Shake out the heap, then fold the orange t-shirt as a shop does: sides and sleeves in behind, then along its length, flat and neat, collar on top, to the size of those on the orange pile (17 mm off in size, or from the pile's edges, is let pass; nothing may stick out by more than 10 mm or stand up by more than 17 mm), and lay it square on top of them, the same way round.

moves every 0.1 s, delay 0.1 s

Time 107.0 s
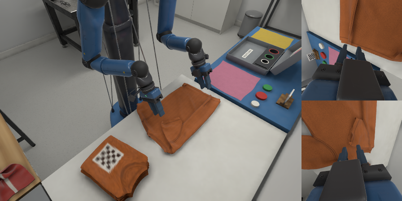C549 R511670380537586464561448440030e425639444 L574670424537585463440552560030e522644515

R499497502501500501500
L500499500
hold
hold
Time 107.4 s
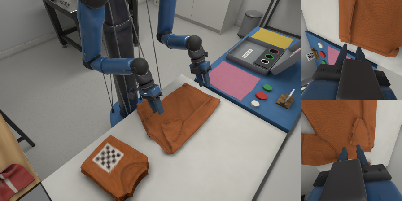C549 R510668381536586465562450439030e425640444 L573668425535587465439550561030e522644514

hold
R500496500e500496500 L500496500e500496500
R500489500e500490500 L500489500e500489501
R500482500e500483500 L500482500e500483501
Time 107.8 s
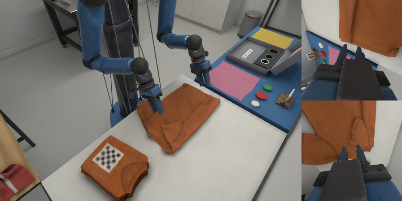C549 R510667381536586465562450439030e425639444 L573666425535587465439550561030e522644514

R500477500e501480500 L500477500e500480500
R500474500e502480499 L500474500e501479498
R500477500e501480500 L500476500e500480499
R500479500e500480500 L500479500e500480500
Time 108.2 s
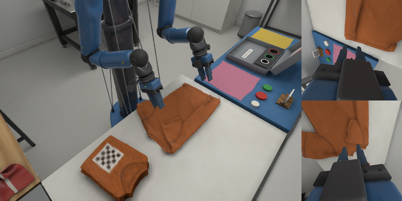C549 R510656380536586465562450439030e426631443 L573656425535587465439550561030e522635513

R499480500e500480500 L500480500e500480501
R500480500e500480500 L500481500e500480501
R500481500e500480500 L499481500e500480501
R500480500e500480500 L499480501e500480501
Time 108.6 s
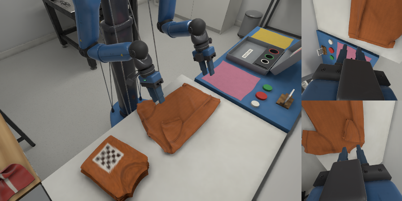C549 R510648380536586465562450439030e426622443 L573647425535587465439550561030e522627513

R500480500e499480500 L500480501e500480501
R500483500e499479501 L500483500e499480501
R500489500e498481502 L500489500e499482503
hold
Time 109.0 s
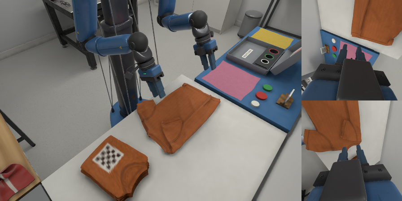C549 R510640380536586465562450439030e426613444 L573639425535587465439550561030e522618514

hold
hold
hold
R500499500
R499500501500500500514 L499500500500500500514
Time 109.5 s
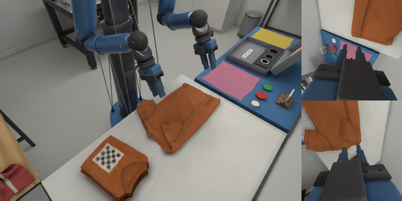C549 R510639380536586465562450439030e425611444 L573639425535587465439550561030e522615514

R495504505501500501500 L496503503501500501500
R491509510502500502500 L491508507502500502500
R485514515503500503500 L486514512504500504500
R481519519504500504500 L482519515505499505500
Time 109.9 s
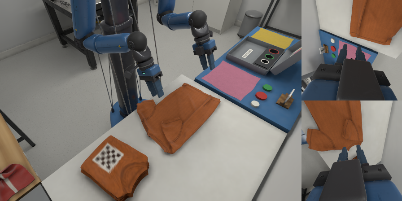C549 R508641383535588466562452439030e423610445 L571641426534588466438548562030e521615516

R480521520505500504500 L481520516506499506500
R480521519505500505500 L482520516506500506500
R480521519505500505500 L482521515506500507500
R481522519505500506500 L482522514507500507500
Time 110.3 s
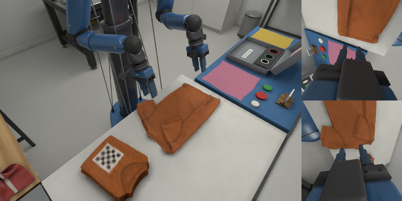C549 R500650391529592472565460436044e415606449 L563649433527593474434537565030e520614521

R482524518506500506500 L484523513508500508500
R483525516507500506500 L486525512508500508500
R483526515507500507500 L487527510508500508500
R485527514507500507500 L487528509507500507500
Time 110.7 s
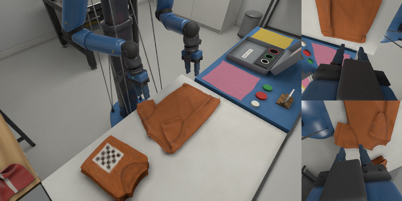C549 R491661399520596481568472433044e410603450 L556660439516598485430522568044e520614522

R487529513507500507500 L489530507507500507500
R489530511507500507500 L492531506507500508500
R494530506505500505500 L495532504506500506500
R498529502503500503500 L498530501503500504500
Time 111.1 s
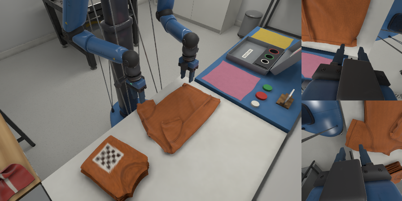C549 R485674404510599491571487430044e412604450 L551674442504600496429506570044e521614519

R499522501 L499522501502500502500
R499513501501500501500 L500512501
R500505500 L500505500
hold
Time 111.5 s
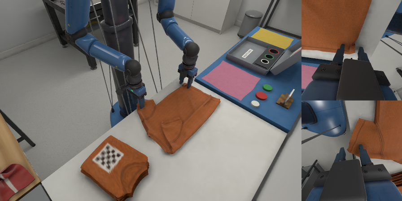C549 R485684405506600494571491430044e415605448 L551684443501600500429501570044e521615517

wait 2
R500500500
hold
R500499499
hold
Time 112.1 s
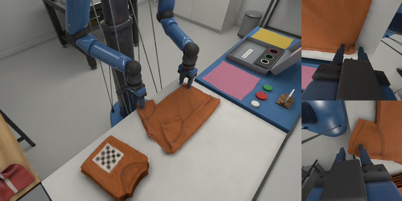C549 R485684405506600494571491430044e415606448 L551684443501600500429501570044e521615517

hold
R500500500500500500497 L500500500500500501497
hold
R500499500
